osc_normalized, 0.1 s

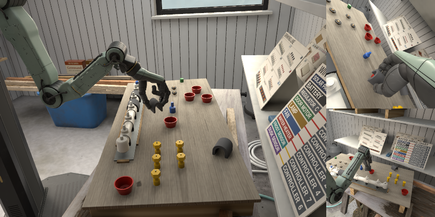R 565 -165 825, 5 -21 -98, 98 19 1, 35, tips 20 28 148, 30 82 150, 8 82 149, -14 51 67. Base. Camera 396 -1098 1264, 19 88 -44, 97 -24 -7

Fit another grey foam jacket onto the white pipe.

[-0.065, 0.026, 0.012, 0.011, 0.001, -0.100, 0.65, 0.000, 0.000, 0.000, 0.000, 0.000, 0.000, 0.000, 0.000, 0.000, 0.000, 0.000, 0.000, 0.000, 0.000, 0.000]
